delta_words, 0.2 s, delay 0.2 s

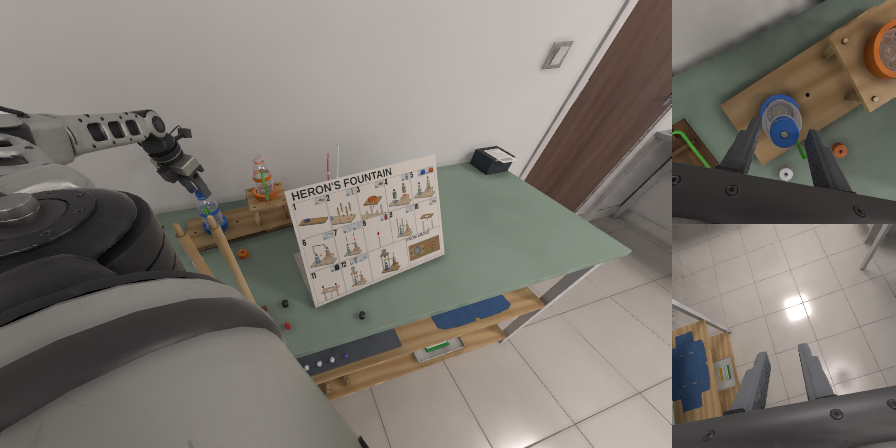R 526 171 -187, 56 82 10, 18 0 -98, 31. L -398 406 570, 9 97 21, 93 0 -38, 48. Base. Head 45 43. Camera 574, 0 69 73, 100 0 0

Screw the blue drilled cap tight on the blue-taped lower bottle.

L up 21 near 1 tipnear 6 ccw 10 tipleft 1 B500500500 E499500
